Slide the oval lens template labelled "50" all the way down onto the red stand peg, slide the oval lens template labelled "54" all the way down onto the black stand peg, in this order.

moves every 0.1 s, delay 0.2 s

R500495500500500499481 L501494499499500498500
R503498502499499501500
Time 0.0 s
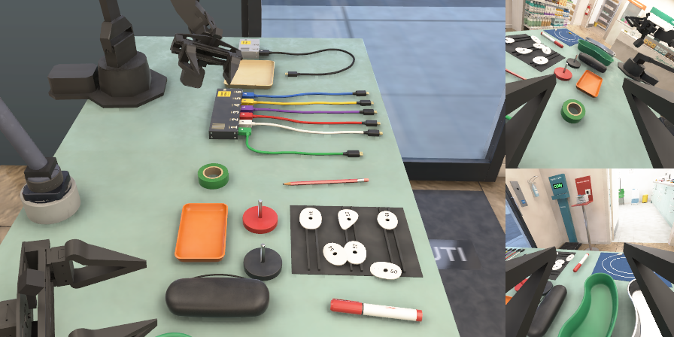C537 R479601328595508530530509405066 L485621478524515404413459472066

R508501505496497504500
R512504511493494506500
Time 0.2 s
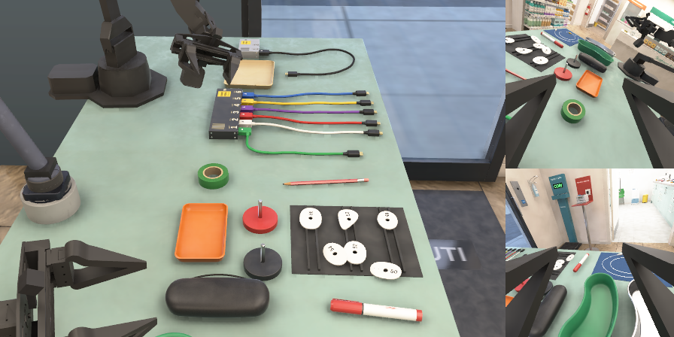C537 R479601328595508530529509405059 L485621478524515404413459472066

R515503514490493506500
R520504514487493507500
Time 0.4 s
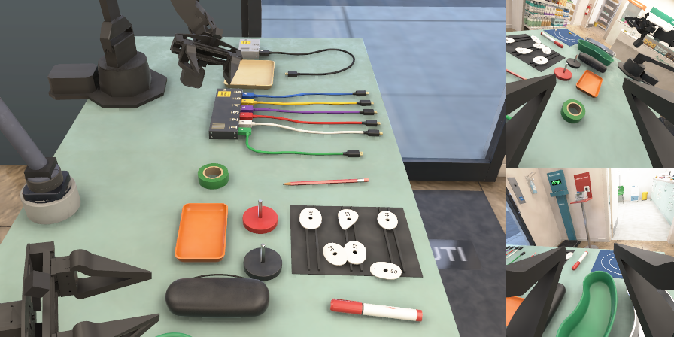C537 R480603329594512531530509405047 L485621478524515404413459472066

R529509520481489511500
R539515528475485516500
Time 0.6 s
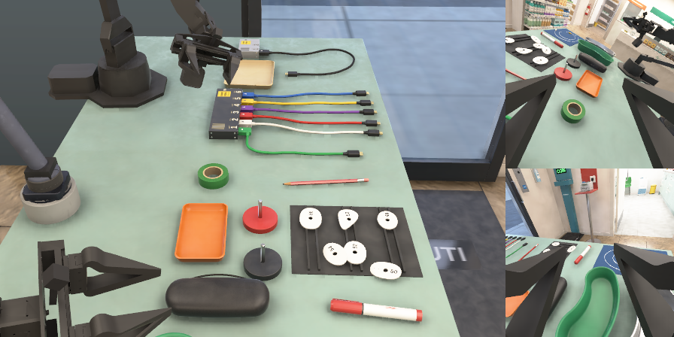C537 R482605331593516534534506406047 L485621478524515404413459472066

R545519535471481518500
R547520538468479517500
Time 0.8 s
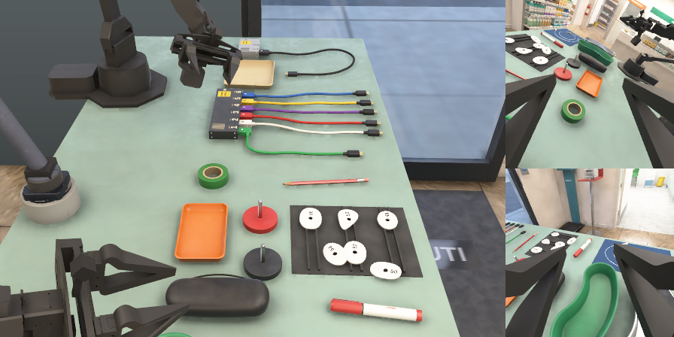C537 R487608335588528538540499408047 L485621478524515404413459472066

R547519537467477514500
R546518536466475511500
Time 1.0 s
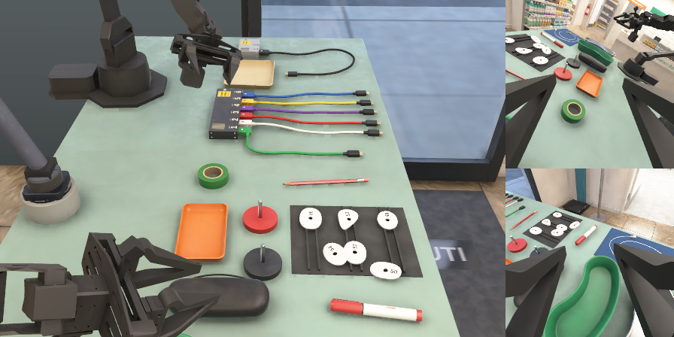C537 R493612340579545541550490414047 L485621478524515404413459472066

R546518534466473508500
R545517533466473507500
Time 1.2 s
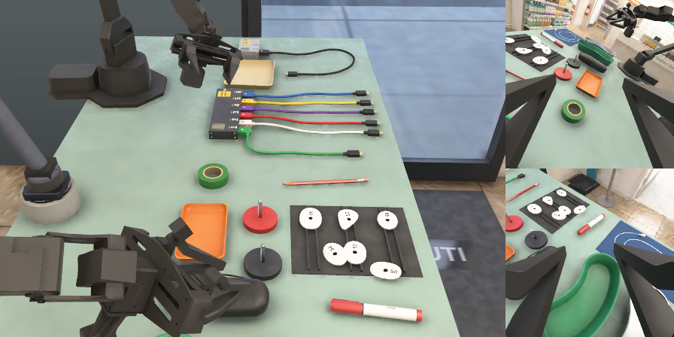C537 R500617346569559541562481424047 L485621478524515404413459472066

R545517533466472506500
R544516533466471504500
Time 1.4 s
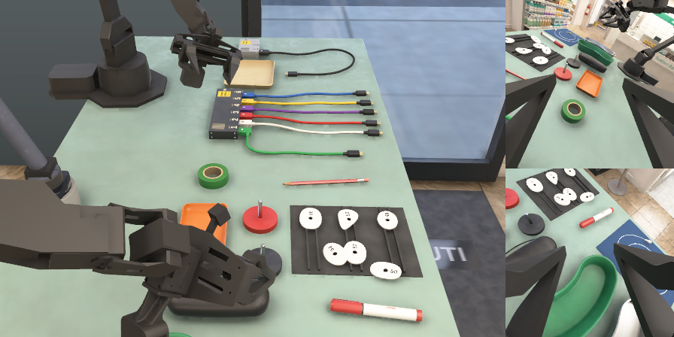C537 R507621351560570539573472438047 L485621478524515404413459472066

R544516532466469501500
R543515530468469498500
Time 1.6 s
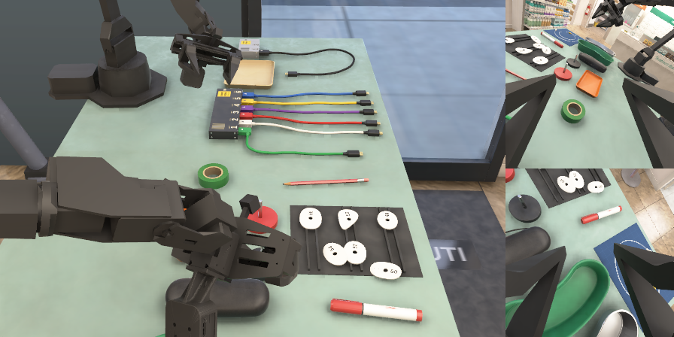C537 R513625356551580533583465456047 L485621478524515404413459472066

R542514530469468497500
R542513530469468496500
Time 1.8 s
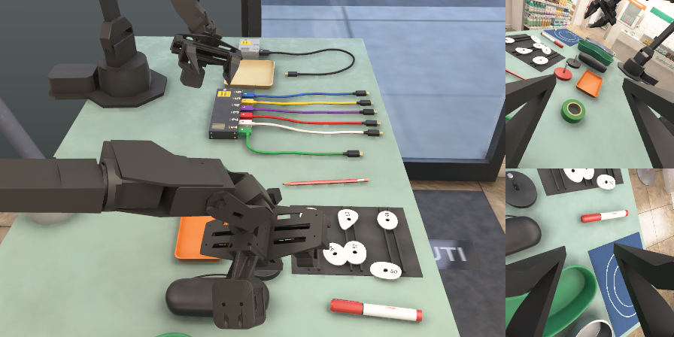C537 R519629361544586525589461478047 L485621478524515404413459472066

R542513531470468495500
R542513532470468494500
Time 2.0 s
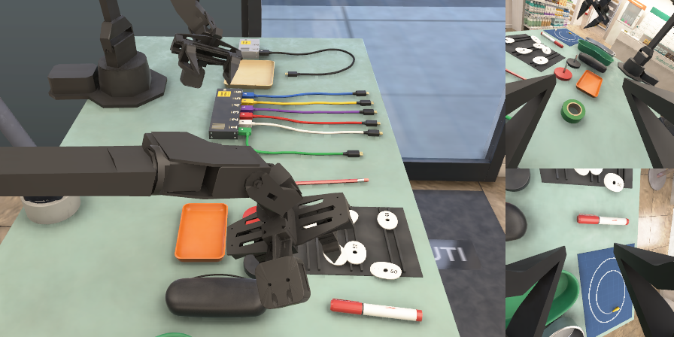C537 R525633365541590517591459501047 L485622478524515404413459472066

R542511532471468492500
R542509532472467490500
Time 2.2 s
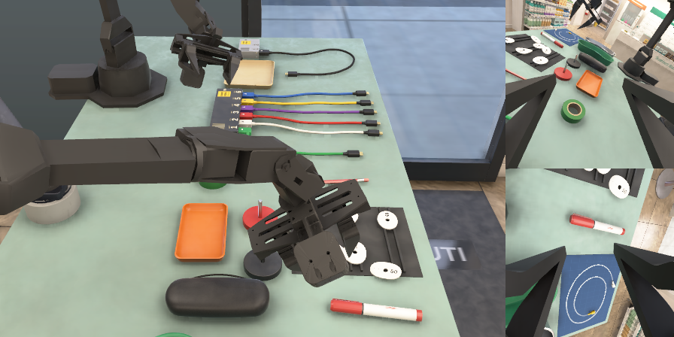C537 R532636369540591509588459524047 L485622478524515404413459472066

R542507532474466488500
R542506532475465487500
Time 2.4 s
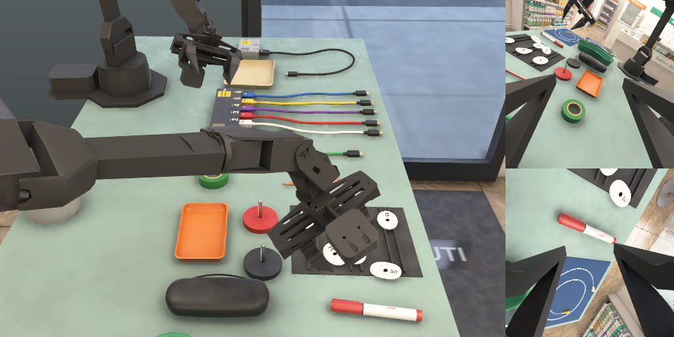C537 R538640373541591501581463546047 L485622478524515404413459472066

R542505532476465486500
R542505532477466486500
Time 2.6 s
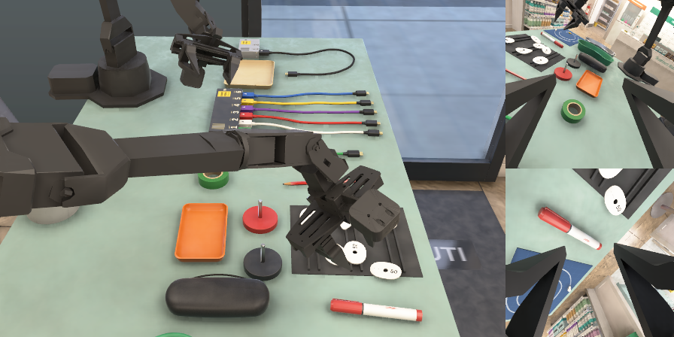C537 R543643378546589496569468565047 L485622478524515404413459472066

R538507531478468487500
R532509527481473489500
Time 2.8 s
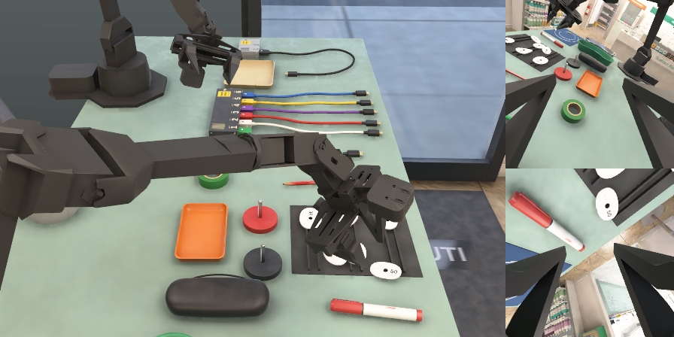C537 R550646382552585493553474581047 L485622478524515404413459472066

R522509520487481493500
R514507513492489496500
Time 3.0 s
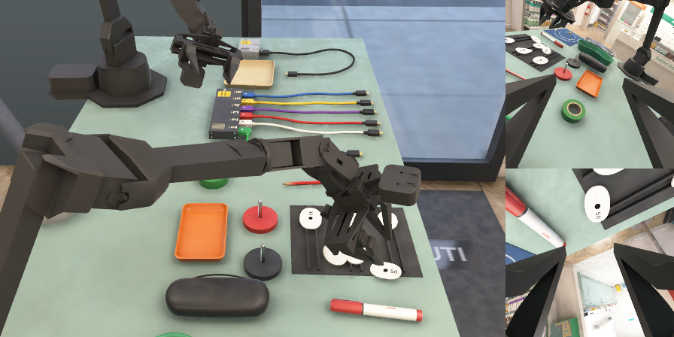C537 R555649386558581492536483592047 L485622478524515404413459472066

R508500508497494497500
hold
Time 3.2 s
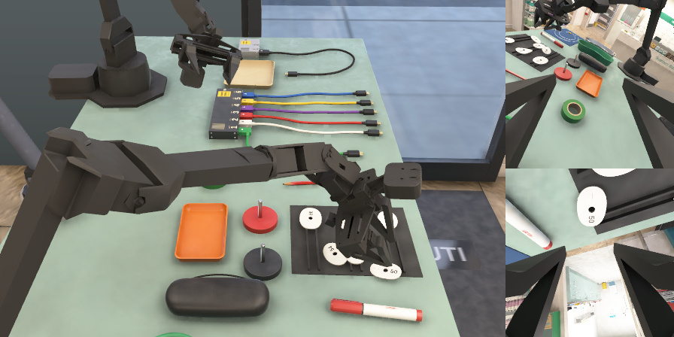C537 R557652388560579492528489595047 L485622478524515404413459472066

hold
hold
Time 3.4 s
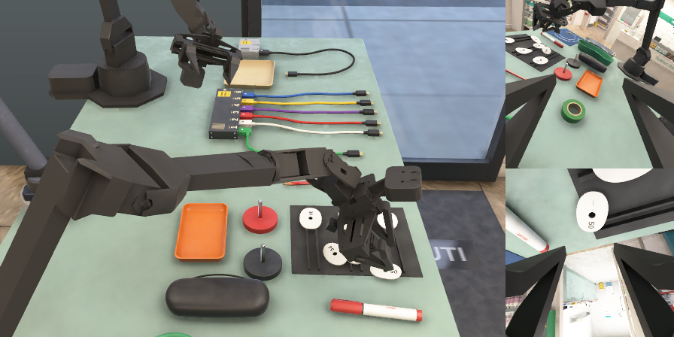C537 R558655388560579491525492597047 L485622478524515404413459472066

R503498508503499498500
R503507511505500499500
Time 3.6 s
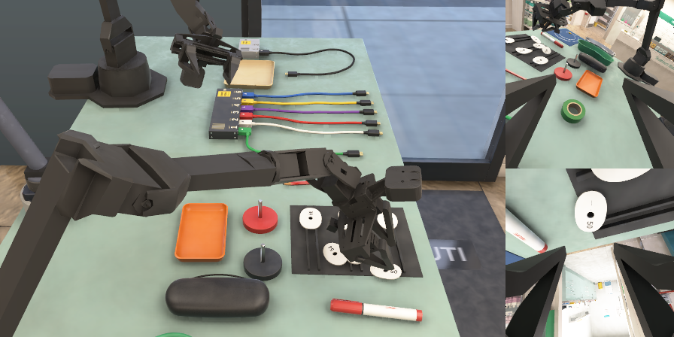C537 R559655388561579491524492597047 L485622478524515404413459472066

R503516511505501500500
R502518508504501501500
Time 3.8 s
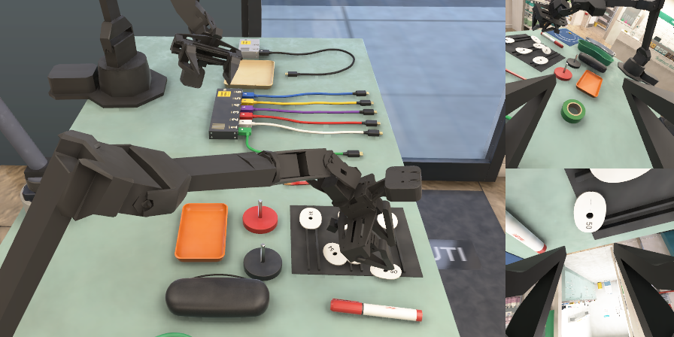C537 R559656389561579492524491597047 L485622478524515404413459472066

R502513506
R503506505502500499500
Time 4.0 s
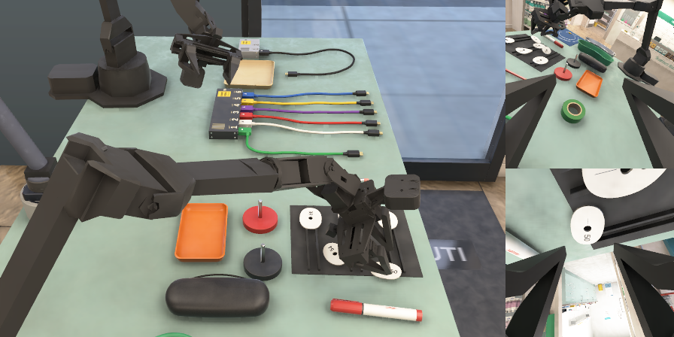C537 R558660390560580493525490596047 L485622478524515404413459472066

hold
R503495504
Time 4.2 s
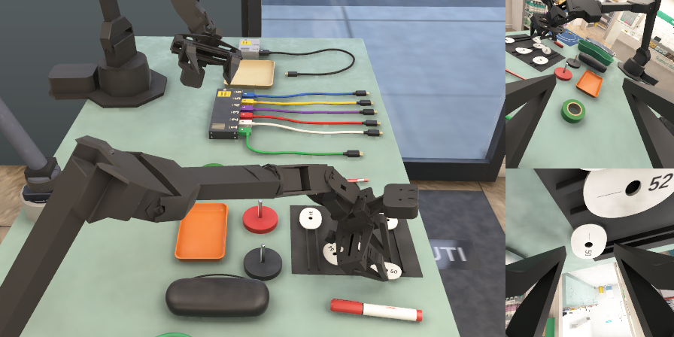C537 R558664390558581493525490596047 L485622478524515404413459472066

hold
hold
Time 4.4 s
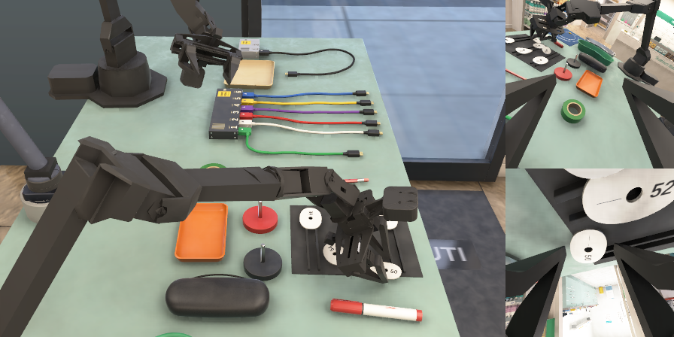C537 R558665390559581493525490596047 L485622478524515404413459472066

R503495503501500499484
hold
R503495504
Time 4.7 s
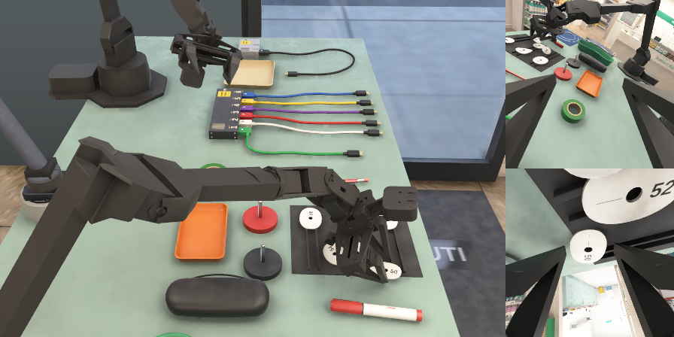C537 R558665390559581493525490596047 L485622478524515404413459472066

R503492506502499498500
R504476507504499496496
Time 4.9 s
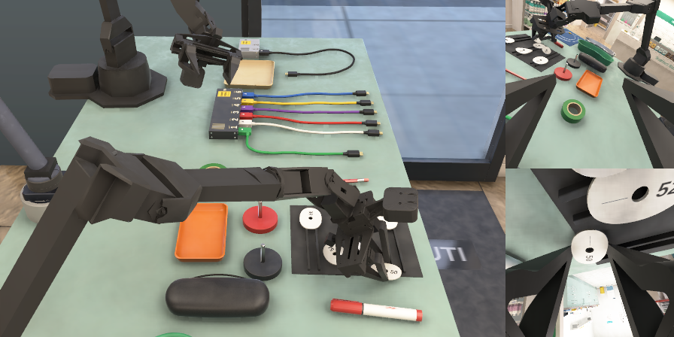C537 R558665390558581492526491596034 L485622478524515404413459472066

R503459509505498494500
R493448513504496495500
R482439517503494496500
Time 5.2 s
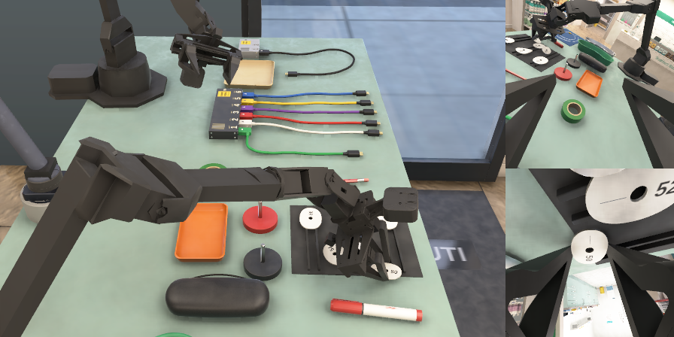C537 R558665390558581493526490596034 L485622478524515404413459472066

R470442522501493499500
R463449525500492501500
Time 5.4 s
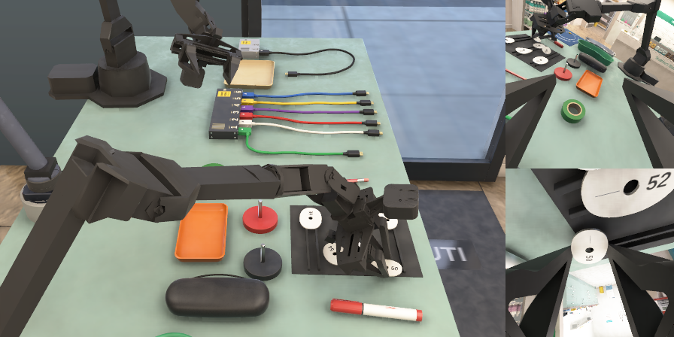C537 R558662390559580494525489596034 L485622478524515404413459472066

R463455525500492501500
R468460521500493501500
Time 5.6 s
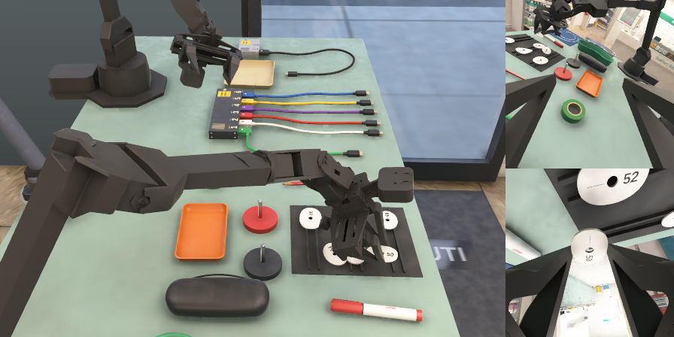C537 R554655392559581496522489597034 L485622478524515404413459472066

R478466514
hold
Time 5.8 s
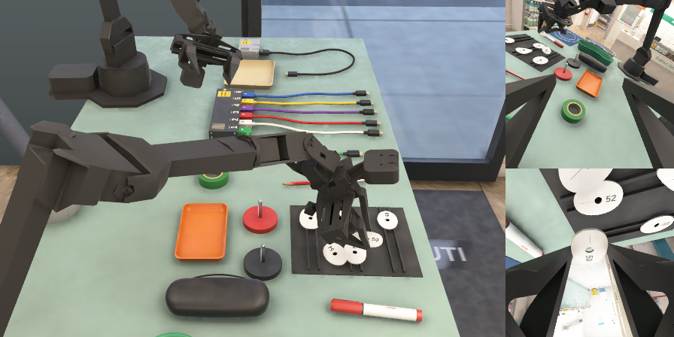C537 R548651396557582497518491598034 L485622478524515404413459472066

hold
hold
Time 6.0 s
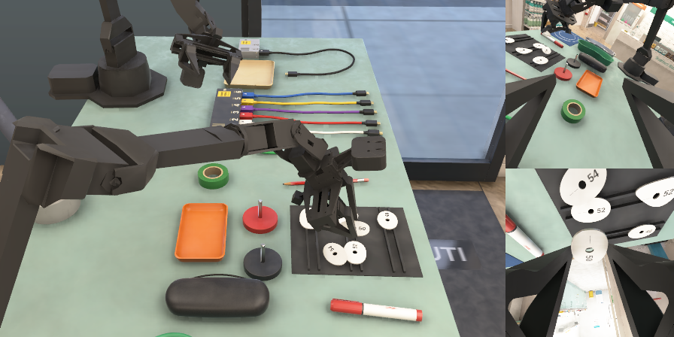C537 R545649398556583498516492598034 L485622478524515404413459472066

R490479510503496498500
R479479519503492498500
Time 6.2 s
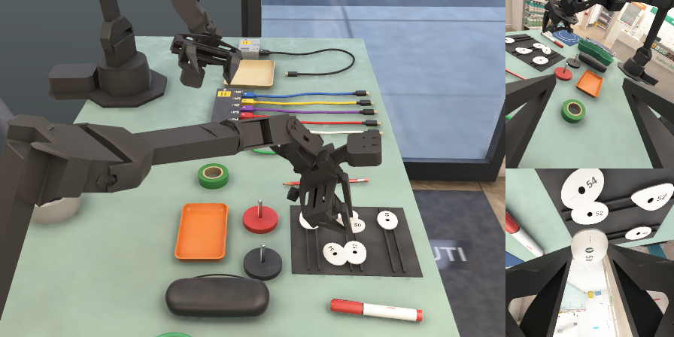C537 R543648399555583498515493599034 L485622478524515404413459472066

R464479529504488499500
R453480537505485499500
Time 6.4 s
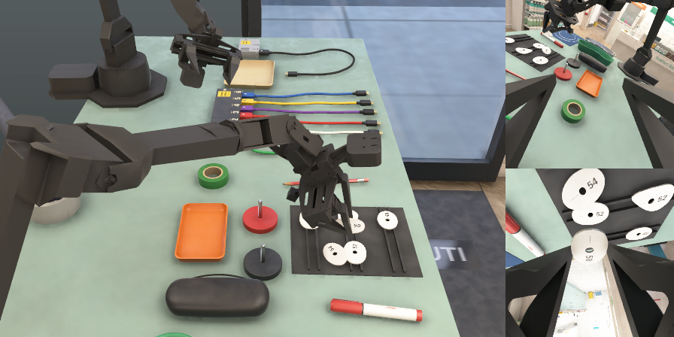C537 R542648399555583497515493599034 L485622478524515404413459472066

R446481539505484500500
R445481539505484500500
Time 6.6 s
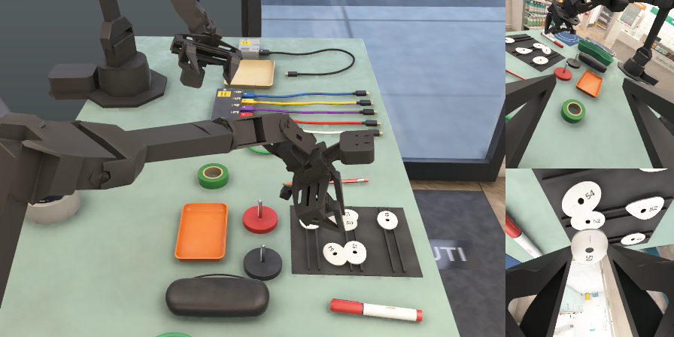C537 R538647401554584500511493599034 L485622478524515404413459472066

R447482537504485500500
R450482535504485500500
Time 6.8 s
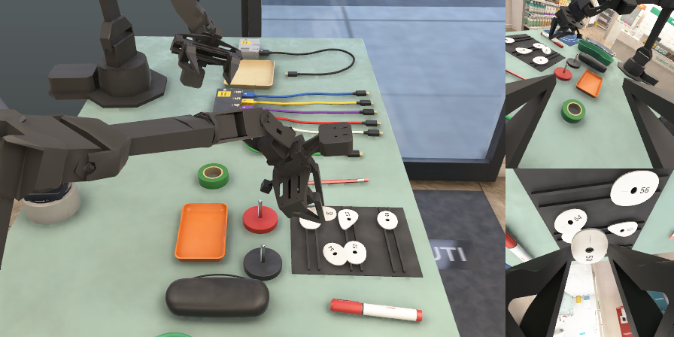C537 R530647407553585506503491600034 L485622478524515404413459472066

R455485531504487500500
R463489527503489500500
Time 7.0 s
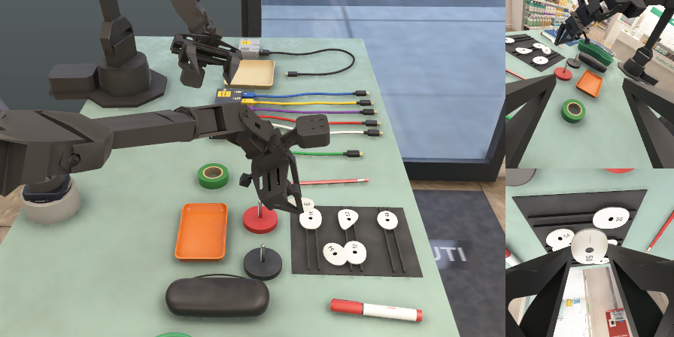C537 R521647412551585511495491599034 L485622478524515404413459472066

R474500518501492501500
R484509511499495502500
